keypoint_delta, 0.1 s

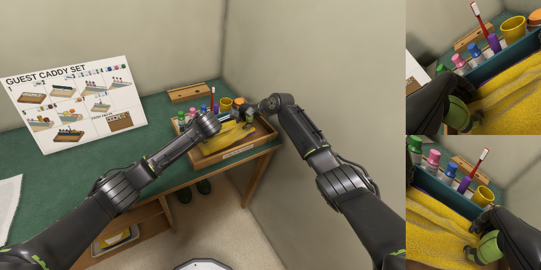R 169 555 561, -12 99 2, -43 -7 90, 30, tips 15 26 124, 21 68 125, 4 75 125, -13 67 121, -28 69 109. L -4 555 486, 7 99 9, 43 5 -90, 35, tips 15 -22 124, 21 -72 125, 4 -74 125, -12 -67 122, -28 -69 109. Base. Head 0 48. Camera 600, 0 75 67, 100 0 0

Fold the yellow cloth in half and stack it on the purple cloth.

R501497498499500499496498507t500499500i500500500m500500500r500500500l500499500 L500496498502501498498500507t500501500i500500499m500500500r500500500l500500500 B500500500
